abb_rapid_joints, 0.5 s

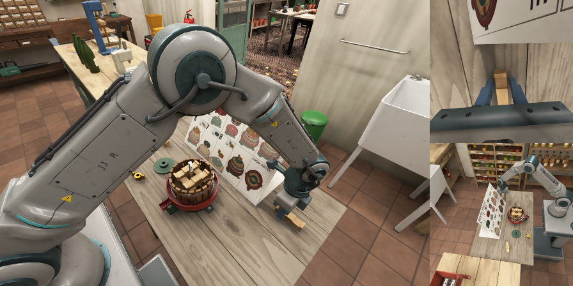R joints 13 48 -11 92 12 41 -121, 585 -195 25, 0 0 -100, 100 3 0, 34. Torso joints 552. Base. Camera 222 -280 582, 49 56 -67, 76 -65 0
MoveAbsJ [13.0,48.0,-10.7,92.4,12.0,40.8,-121.0], vmax, fine, tool0;
g_MoveTo 33.6;
Set_torso [551.8];
Set_base [0.0,0.0,0.0];

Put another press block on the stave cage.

MoveAbsJ [11.7,45.5,-12.4,92.7,12.8,43.2,-121.6], vmax, fine, tool0;
g_MoveTo 0.0;
